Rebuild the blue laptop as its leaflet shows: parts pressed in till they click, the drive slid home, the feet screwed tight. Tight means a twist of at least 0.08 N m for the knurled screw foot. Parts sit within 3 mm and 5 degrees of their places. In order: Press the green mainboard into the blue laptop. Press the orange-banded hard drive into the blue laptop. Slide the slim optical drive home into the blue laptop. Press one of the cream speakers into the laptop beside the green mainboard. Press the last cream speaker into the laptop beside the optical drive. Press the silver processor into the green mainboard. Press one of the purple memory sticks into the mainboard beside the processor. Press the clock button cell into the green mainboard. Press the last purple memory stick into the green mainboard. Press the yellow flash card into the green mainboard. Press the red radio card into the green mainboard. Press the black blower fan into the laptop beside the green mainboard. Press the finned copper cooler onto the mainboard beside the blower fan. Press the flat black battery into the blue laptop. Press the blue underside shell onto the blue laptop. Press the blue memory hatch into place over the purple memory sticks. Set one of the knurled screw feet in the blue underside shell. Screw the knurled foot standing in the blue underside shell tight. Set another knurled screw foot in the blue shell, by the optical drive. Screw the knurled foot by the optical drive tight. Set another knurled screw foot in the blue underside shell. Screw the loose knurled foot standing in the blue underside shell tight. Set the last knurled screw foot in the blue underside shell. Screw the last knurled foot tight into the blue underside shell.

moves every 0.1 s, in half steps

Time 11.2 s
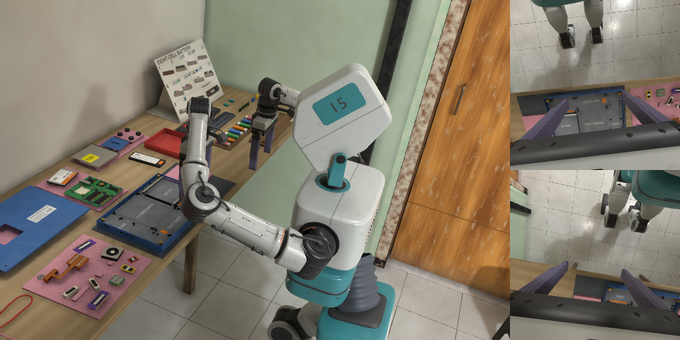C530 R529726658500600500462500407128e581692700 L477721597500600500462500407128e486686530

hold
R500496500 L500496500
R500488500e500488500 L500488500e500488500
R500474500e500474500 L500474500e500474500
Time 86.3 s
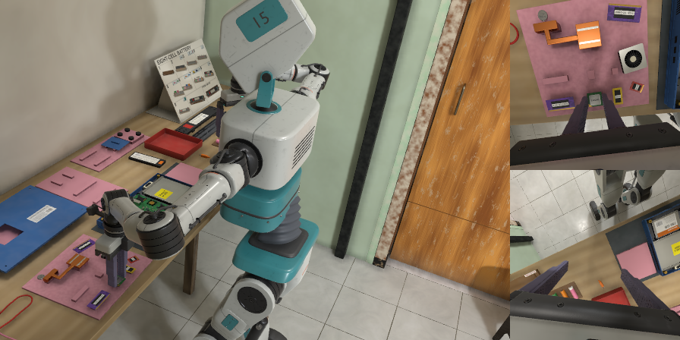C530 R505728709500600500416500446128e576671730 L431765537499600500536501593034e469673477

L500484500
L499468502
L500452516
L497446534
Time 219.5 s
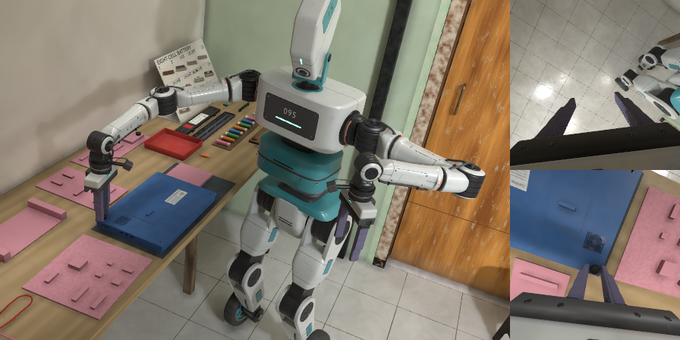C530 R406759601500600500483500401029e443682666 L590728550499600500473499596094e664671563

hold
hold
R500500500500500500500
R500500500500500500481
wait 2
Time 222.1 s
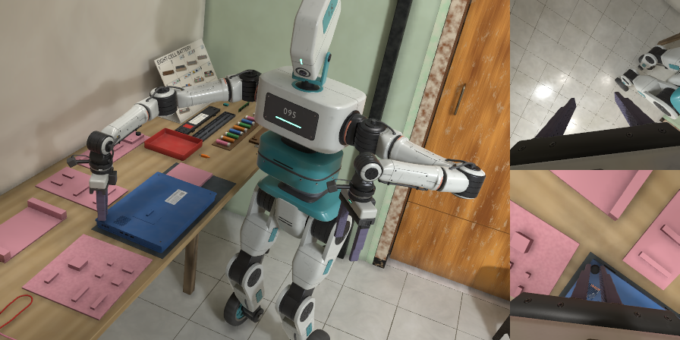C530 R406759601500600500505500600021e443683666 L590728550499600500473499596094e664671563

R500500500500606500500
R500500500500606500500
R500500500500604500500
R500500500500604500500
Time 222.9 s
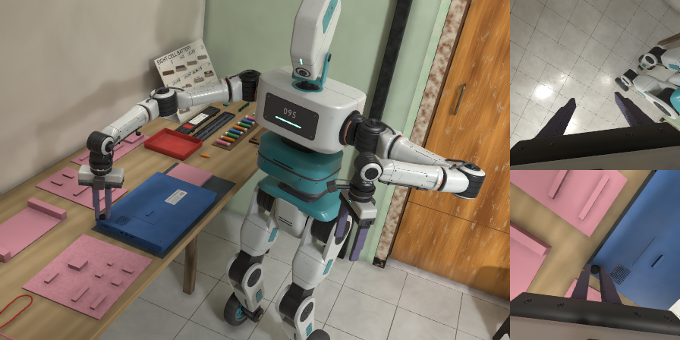C530 R406759601500600500600500496021e443684665 L590728550499600500473499596094e664671563

R500500500500540500500
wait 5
R500502500
hold
hold
R500502500500500500514
R500502500500500500508
hold
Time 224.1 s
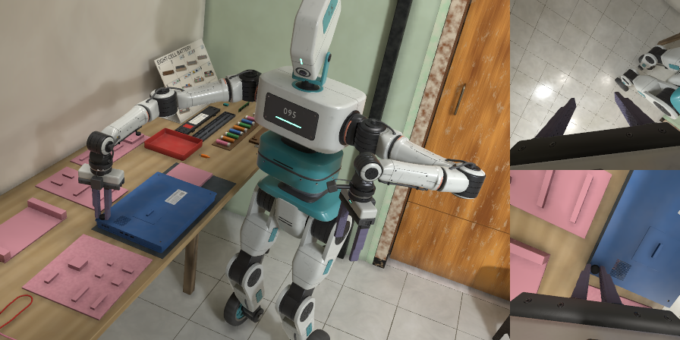C530 R406759601500600500599500486021e443684665 L590728550499600500473499596094e664671563

hold
hold
hold
R500498500500474500500
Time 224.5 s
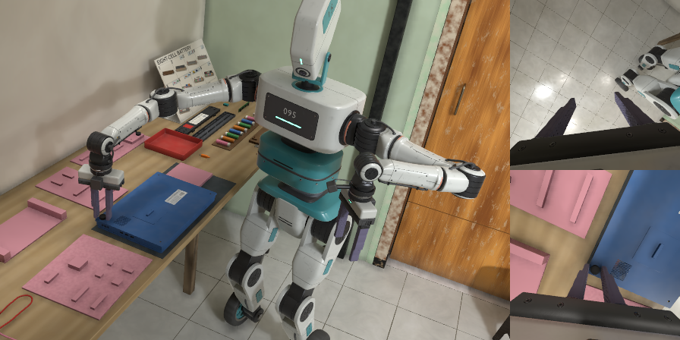C530 R406760601500600500599500486029e443684665 L590728550499600500473499596094e664671563

R500498500500430500500
R498500499500402500500
R498500499500392500500
R500500500500390500500
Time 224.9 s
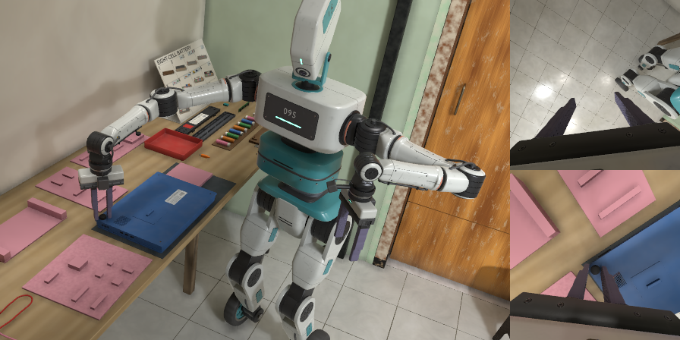C530 R406759601500600500587500549029e443683665 L590728550499600500473499596094e664671563

R500500500500390500500
R500500500500390500500
R500500500500390500500
R500500500500390500500
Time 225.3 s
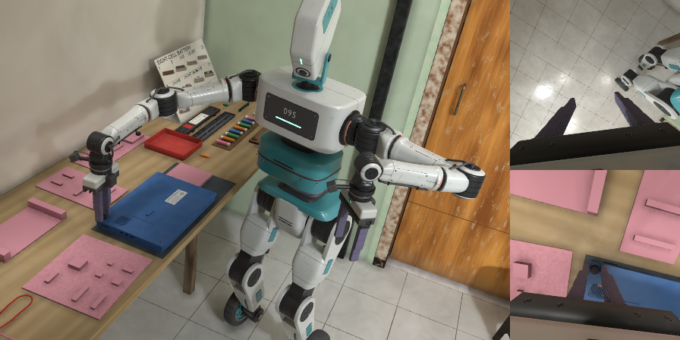C530 R406759601500600500522500598029e443683665 L590728550499600500473499596094e664671563

R498500499500390500500
R500500500500390500500
R501500498500390500500
R500500500500390500500
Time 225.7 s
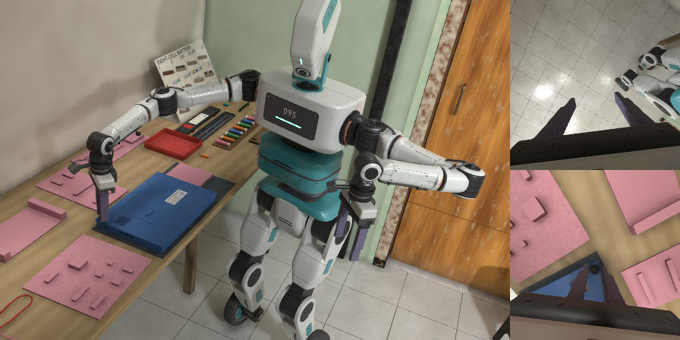C530 R406760601500600500442500582029e443683665 L590728550499600500473499596094e664671563

R500500500500390500500
R500500500500390500500
R500498500498390499500
R500498500500390500500
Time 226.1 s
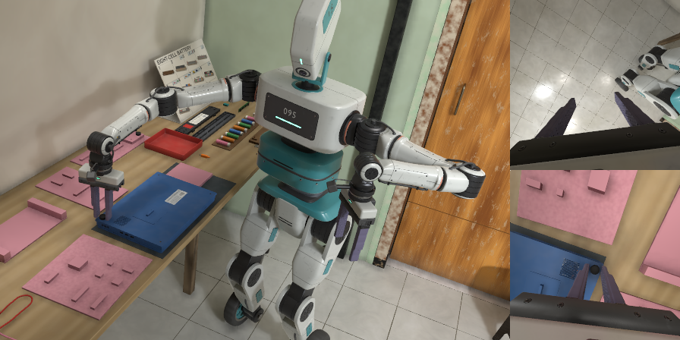C530 R406759601500600500401500512029e443683666 L590728550499600500473499596094e664671563

R500500500500392500500
R500500500500392500500
R500500500500390500500
R500500500500390500500
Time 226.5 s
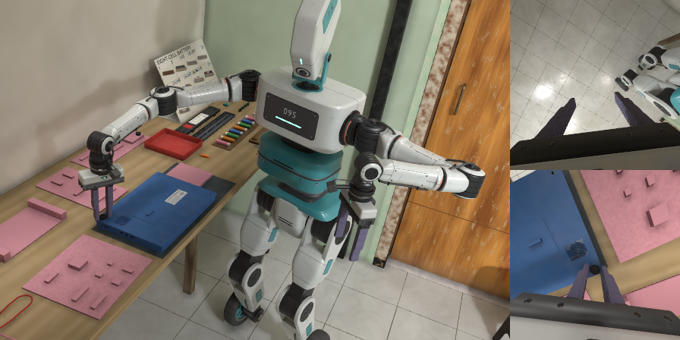C530 R406759601500600499424499435029e443683666 L590728550499600500473499596094e664671563

R500500500500390500500
R500500500500404500500
R500500500502430501500
R500500500502460501500
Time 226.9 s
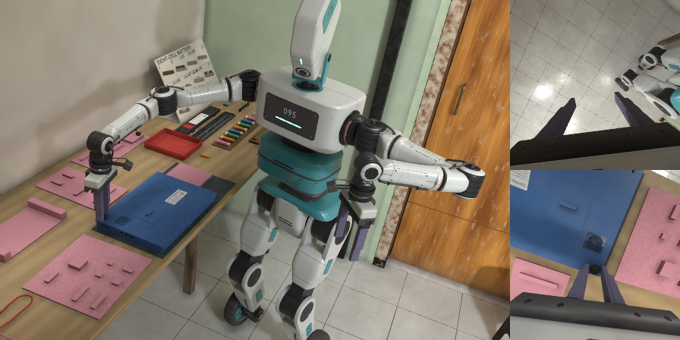C530 R406759601500600500484500401029e443682665 L590728550499600500473499596094e664671563

R500500500500484500500
hold
hold
R500502500500500500481
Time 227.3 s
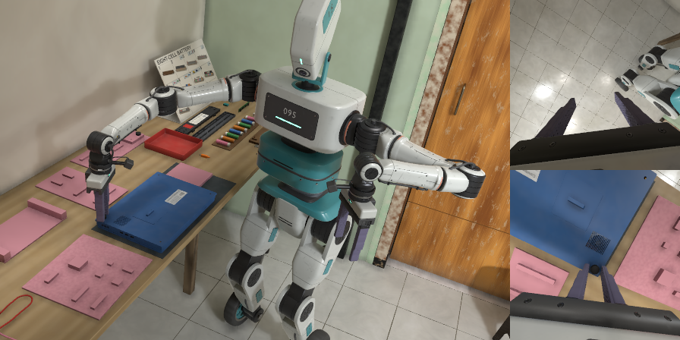C530 R406759601500600500491500400029e443682666 L590728550499600500473499596094e664671563

hold
R500500500
hold
hold
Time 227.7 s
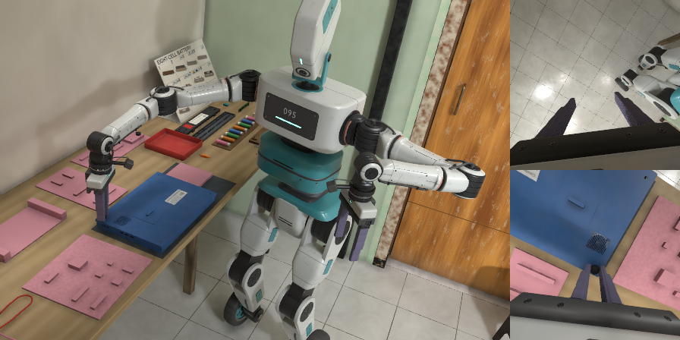C530 R406760601500600500491500400021e443683666 L590728550499600500473499596094e664671563

hold
R500498500500524500500
R500498500500566500500
R500498500500594500500
